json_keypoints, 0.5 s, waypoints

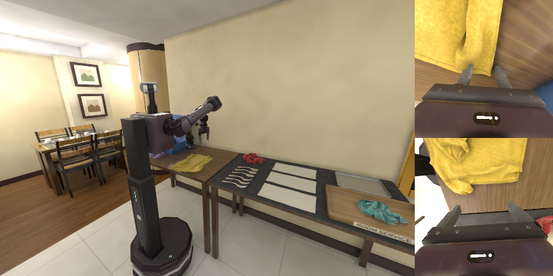R 470 -152 252, 0 0 -100, 100 1 0, 110. L 619 132 18, 24 9 -97, -35 94 0, 50. Base. Camera -664 -966 656, 80 55 -26, 56 -83 -3
{"right": {"points": [470.1, -152.0, 372.5, 405.3, -152.4, 252.5, 534.8, -150.7, 252.5]}, "left": {"points": [589.6, 120.5, 133.9, 606.3, 164.3, 18.0, 630.7, 98.8, 17.8]}, "base": [0.0, 0.0, 0.000]}

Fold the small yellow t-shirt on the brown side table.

{"right": {"points": [470.3, -151.0, 372.4, 405.1, -151.8, 252.7, 534.6, -150.8, 252.2]}, "left": {"points": [588.7, 121.6, 128.6, 605.5, 164.6, 12.5, 629.8, 99.8, 12.7]}, "base": [0.1, -0.4, 0.000]}
